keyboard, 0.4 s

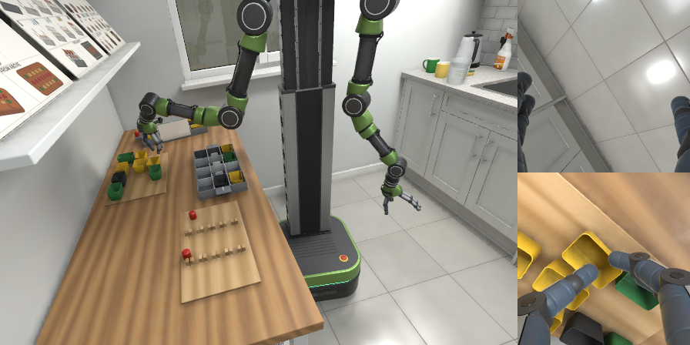R -552 567 1206, 0 100 1, 86 1 -51, 22, tips 0 -14 145, 12 13 146, -12 37 147. L 595 942 1072, 44 86 -25, -75 50 43, 126, tips 0 75 145, 12 -74 147, -12 -74 147. Base. Camera 1539, -5 53 85, 100 10 0

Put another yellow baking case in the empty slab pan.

R> a86 f14 w3 l1
